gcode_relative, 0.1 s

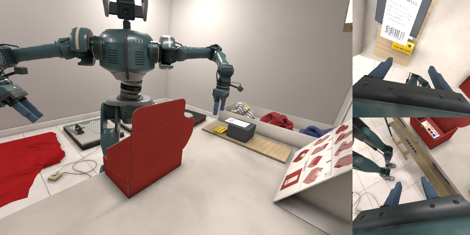R 415 -295 980, -1 58 -82, 96 24 15, 51. L 262 481 945, 0 0 -100, 70 -71 0, 94. Base. Camera 1040 65 1223, -91 21 -37, 20 98 7

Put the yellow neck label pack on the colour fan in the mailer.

T2 G91 G1 X-4.3 Y10.8 Z0.9 A-0.1 B-0.1 C-2.1 S101.1
